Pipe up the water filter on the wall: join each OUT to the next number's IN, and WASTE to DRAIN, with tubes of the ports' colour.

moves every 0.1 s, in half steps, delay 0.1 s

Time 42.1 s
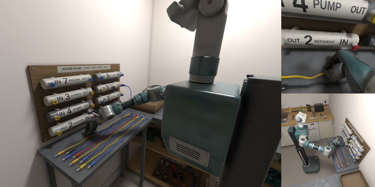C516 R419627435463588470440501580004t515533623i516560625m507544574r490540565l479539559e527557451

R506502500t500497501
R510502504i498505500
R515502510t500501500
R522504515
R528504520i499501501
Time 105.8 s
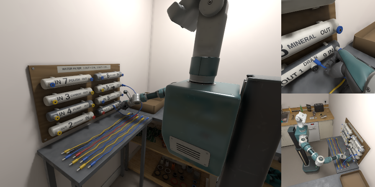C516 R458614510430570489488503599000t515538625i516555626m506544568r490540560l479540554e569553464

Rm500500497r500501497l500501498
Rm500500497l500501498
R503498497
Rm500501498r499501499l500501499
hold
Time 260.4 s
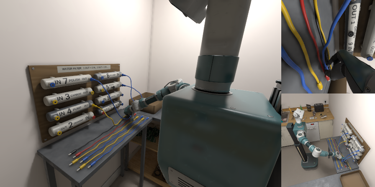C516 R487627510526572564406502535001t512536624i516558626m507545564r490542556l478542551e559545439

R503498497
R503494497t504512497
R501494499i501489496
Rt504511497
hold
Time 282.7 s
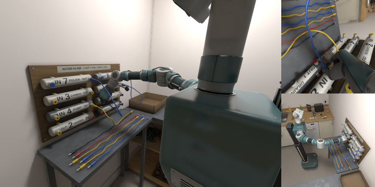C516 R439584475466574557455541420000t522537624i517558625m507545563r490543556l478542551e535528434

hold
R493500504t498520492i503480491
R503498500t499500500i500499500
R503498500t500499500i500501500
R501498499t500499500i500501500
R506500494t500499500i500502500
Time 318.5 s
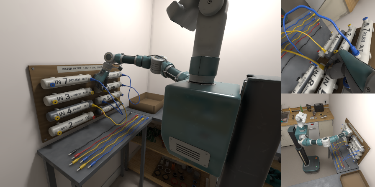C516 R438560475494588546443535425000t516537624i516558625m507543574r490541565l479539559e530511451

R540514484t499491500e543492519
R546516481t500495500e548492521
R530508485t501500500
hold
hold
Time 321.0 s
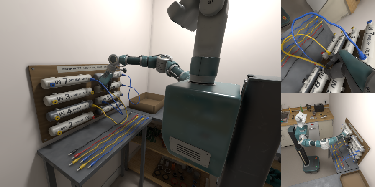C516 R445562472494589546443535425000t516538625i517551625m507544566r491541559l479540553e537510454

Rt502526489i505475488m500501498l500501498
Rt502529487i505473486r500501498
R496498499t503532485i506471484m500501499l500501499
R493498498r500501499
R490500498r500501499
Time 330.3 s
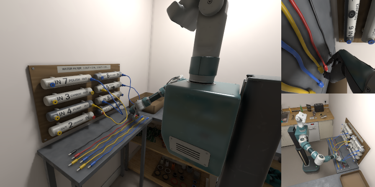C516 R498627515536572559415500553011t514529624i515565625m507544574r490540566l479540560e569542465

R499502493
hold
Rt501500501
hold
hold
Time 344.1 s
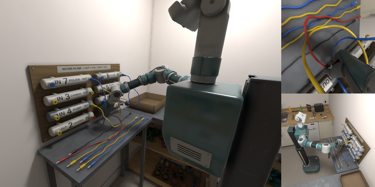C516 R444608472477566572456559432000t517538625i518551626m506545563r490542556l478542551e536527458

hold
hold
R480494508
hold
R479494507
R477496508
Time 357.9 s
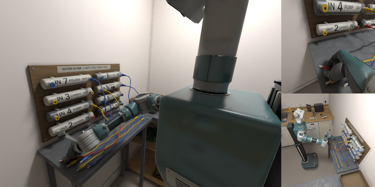C516 R415627384448584486473500596002t516535623i516559624m507545563r490542556l478542551e508562415

R500500497t499507498
R500496497
R500494497
Rt499504499i500497499
Rt500501500i500499500m500500502r500499502l501499501
Rm500499503r500499503l501499502
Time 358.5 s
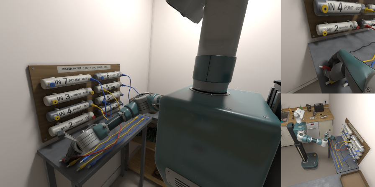C516 R415626384449585486473500596003t515535623i516559624m507545563r489543556l478542551e508562415

R500498497t501502500m500499504r500499503l501499503
Rr500499502
Rm500500502r500499502
Rt500501500i500499500r500500501
R500498497t499500500i500499500m500500499r500501499l500500499
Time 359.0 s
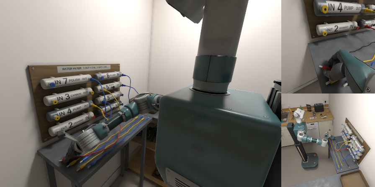C516 R415626384449585486473500596003t516534624i516560625m507544567r490541560l479541554e508562415

Rt500499500i500501500
Rt500498500i500502500
Rt500497500i500503500
Rt500497500m500500501r500499501l500500501
Rt500497500m500500504r500500502l501499503
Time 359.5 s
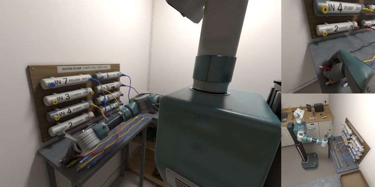C516 R415626384449584486473500596008t515531624i516563625m507544566r490542559l478541553e508562415

Ri499502500m500500505r500500502l501499504
Rm500500505r500500502l501499504
Rt500499500m500499503r500500502l500499503
R501494499m499500502r500500502l500500502
R501484499m499500502r500500502l500500502
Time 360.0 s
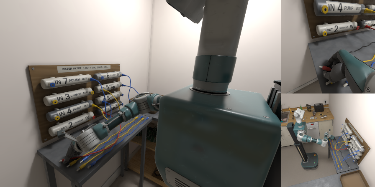C516 R415626384449585486473500596010t515529624i515565625m507543572r490542562l479539558e508562415

R504472499r500500502
R509462497
R517456500497500500500r500499501
R527456505r500499501e518472524
R531462506497500500500
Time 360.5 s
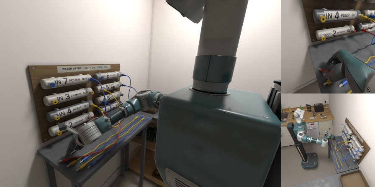C516 R418617384448584484473501596011t515529624i515565625m506543574r490541565l478539560e510558418

R527470505497500500500r500499501
R518480502497500500500
hold
hold
hold
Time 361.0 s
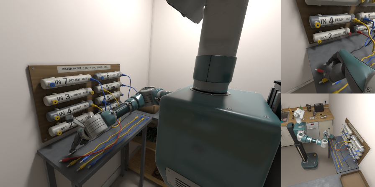C516 R423612385448584483473503596011t515529624i515565625m506543574r490540566l478539560e514554422

R490512496
R482526493503500500500
R473538490
R469544488503500500500e472520471
R475546491503500500500
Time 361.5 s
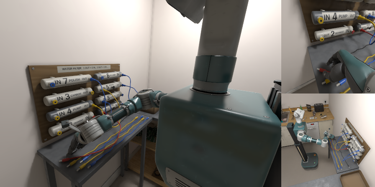C516 R418618384449584484473502596011t515529624i515565625m506543574r490540566l478539560e511557420

R486542494
R496534496
R499522499501500501500
R500512497
hold
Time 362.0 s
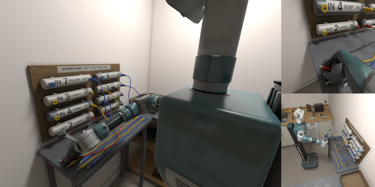C516 R415627384448584485473500596011t515529624i515565625m506543574r490540566l478539560e508562415

Rt499503500i500498500
Rt500507499i501494499m500501498r500500498l501500498
Rt500510498i501491498m500500497r500500497
Rt500510497i501491497m500500497r500500497l501500497
Rt500508498i501493498m500500497r500500497
Rm500500497r500500497l501500497
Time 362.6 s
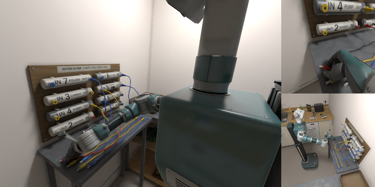C516 R415627383448584485473501596002t517534623i516560624m506543571r490540563l479539558e508563415

Rt499507498m500500497r500500497
Rt499508498i501493498m500500497r500500497l500500498
Rm500500497r500501497l500500498
Rm500500497l500500498
hold
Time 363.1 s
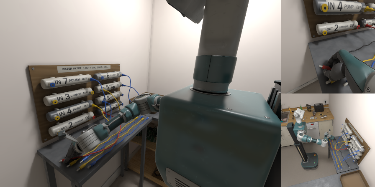C516 R415627383448584485473501596002t517535624i516559624m506543565r490541558l479539553e508563415

Ri501492498m500501498r500501498l500501499
hold
hold
Rt499509497m500501499r499501499l500501499
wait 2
Rt499508498i501493498r500501499l500501499
R501498499
R501494499r500501500
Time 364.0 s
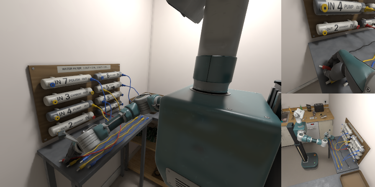C516 R415627383448584485473501596002t517535624i516559624m506545563r490542556l478541551e508563415

Rt499507498
Rt500504499i500496499l501500501
Rt500502500i500498500m500499502r500499502l501499502
Rm500499503r500499503l501499503
Ri500497499m500499504r500499503
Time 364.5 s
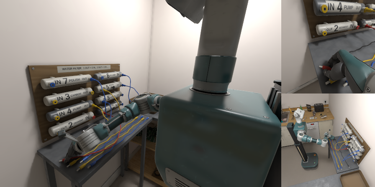C516 R415626384448584485473500596003t515535624i516560625m506545563r490543556l478542551e508563415

Rt500504499i500496499
hold
hold
Rt501506498i501494498m500500501r500499501l500499501
R501500499t502510497i502490497m500501500r500500499l501500500
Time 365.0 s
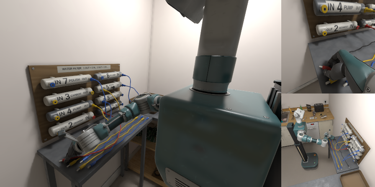C516 R415626384448584485473500596002t515535624i516560625m506544567r490542559l479541554e509562415

Rt502511497i502489497m500501498r500501498l500501499
R501498499l500501498
R500494497m500500497r500501498l500501498
R499488499r500501498
R500482497t501511496i501490496l500500499e496486501
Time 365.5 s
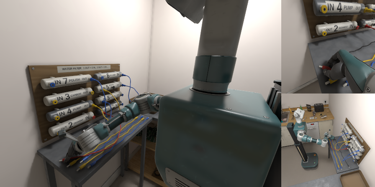C516 R416626384448584485473500596002t516535624i516559625m506545565r490543558l478541552e509562415

R501476499500502500500
R501472499503504500500
R501468501504506499500
R503464506506506497500
R505462511507508496500
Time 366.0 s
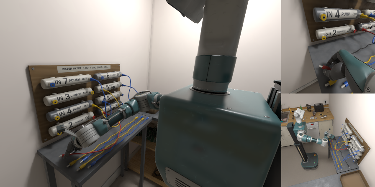C516 R416620384448584488476499597001t516535624i516559625m506545563r490543556l478541551e508559416

R507460519510512496500e489470500
R505458523510514493500
R507456527511514492500
R508454531510514490500
R506456535510514490500
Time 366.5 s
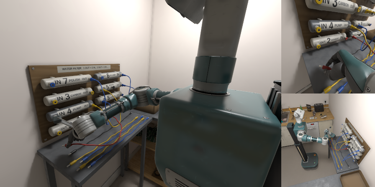C516 R417609391452588500486492599001t516535624i516559625m506545563r490543556l478541551e506552416

R505456537510516490500
R504456535509516489500
R502458537509516489500e494468497
R501458541507516490500e494470497
R499460542504516490500e494476497
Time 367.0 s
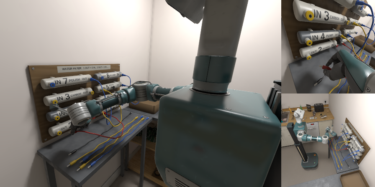C516 R419597401461591513499485599001t516535624i516559625m506545563r490543556l478541551e504544416

R496462542504516490500e490480493
R495462544503518492500e489476491
R495464544503518494500
R496470548504516496500
R499476551506518497500
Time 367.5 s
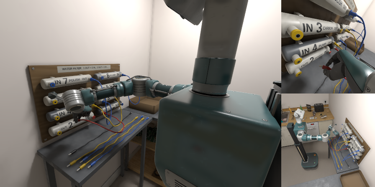C516 R419587416472593522514482597001t516535624i516559625m506545563r490543556l478541551e503537415

R503486552507518499500
R510498548510518502500
R517510547511516503500
R522520543515514505500
R526526539517514506500e511514509
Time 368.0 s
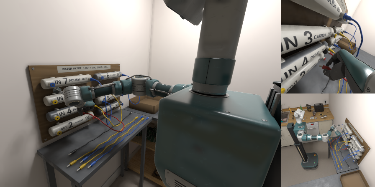C516 R421585429476592531528476593001t516535624i516559625m506545563r490543556l478541551e503538415

R529532533517512506500e507516507
R531534532517510506500
R531538529518510505500
R532536527518508505500
R529536525517508503500
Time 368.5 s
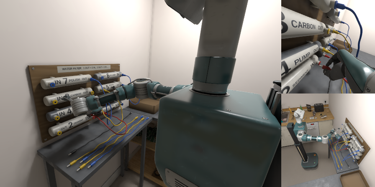C516 R428594439476584548539463584001t517535624i516559625m506545563r490543556l478541551e506543418

R528536523517506503500
R524534522517506503500
R522532520516506502500
R515526519513504502500e497516494
R510524516511504500500
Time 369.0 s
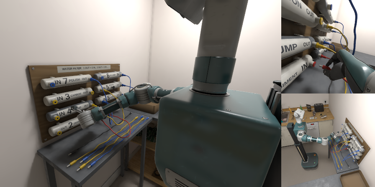C516 R435603447477575562545452575001t517535624i516559625m506545563r490543556l478541551e508550419

R498516516508504500500
R490510515506502500500
R486502511
R487500507
hold
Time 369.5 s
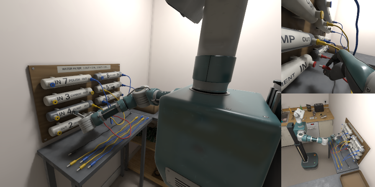C516 R435607452478571567547447571001t517535624i516559625m506545563r490543556l478541551e506553416

R499498499
hold
hold
hold
R497496500501496501500
R496496501501490501500
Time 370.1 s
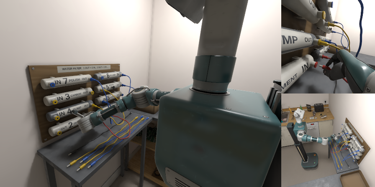C516 R434607452478571567547447571001t517535624i516559625m506545563r490543556l478541551e506553416

R497496500501488501500
R499498499500492500500
R500498497500496500500t500513496i502488496
Rt500516495i503485495
Rt500518493i503483493
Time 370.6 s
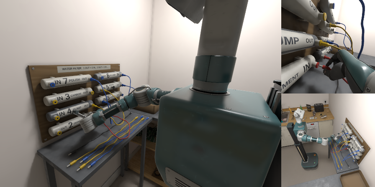C516 R433607452473570566542447574001t517536624i516559625m506545563r490543556l478541551e508552418

Rt500516494i502484494m500501499
Rt501519493i503482493
Rt501521492i504480492
R499498499t501523490i504478490
R497498500t501524490i502477490
